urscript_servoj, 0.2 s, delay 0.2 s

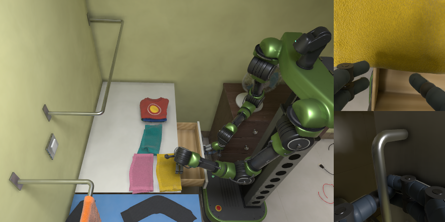R joints -47 -30 110 -2 -78 47, 303 -90 690, 68 0 -73, 73 -1 68, 0, tips 0 -1 142, 12 3 144, -12 3 144. L joints -6 11 104 41 -105 110, 513 108 859, 0 0 -100, 0 -100 0, 50, tips 0 34 145, 12 -33 147, -12 -33 146. Torso joints 597. Base. Camera 649 791 2075, -5 -68 -73, -100 2 5
servoj([-0.8163, -0.5185, 1.9283, -0.0347, -1.3700, 0.8266]) # right
rq_move(255) # right
set_thumb([0.000, -0.001, 0.142]) # right
set_index([0.012, 0.003, 0.144]) # right
set_middle([-0.012, 0.003, 0.144]) # right
servoj([-0.0980, 0.1840, 1.8092, 0.7199, -1.8283, 1.9198]) # left
rq_move(155) # left
set_thumb([0.000, 0.034, 0.145]) # left
set_index([0.012, -0.033, 0.147]) # left
set_middle([-0.012, -0.033, 0.146]) # left
set_torso([0.597])
set_base([0.000, 0.000, 0.0000])

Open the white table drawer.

servoj([-0.7613, -0.4908, 1.9173, -0.0316, -1.3827, 0.7703]) # right
set_thumb([0.000, 0.022, 0.125]) # right
set_index([0.012, -0.015, 0.133]) # right
set_middle([-0.012, -0.014, 0.134]) # right
servoj([-0.0979, 0.1849, 1.8065, 0.7198, -1.8275, 1.9189]) # left
rq_move(154) # left
set_base([0.000, 0.000, -0.0005])
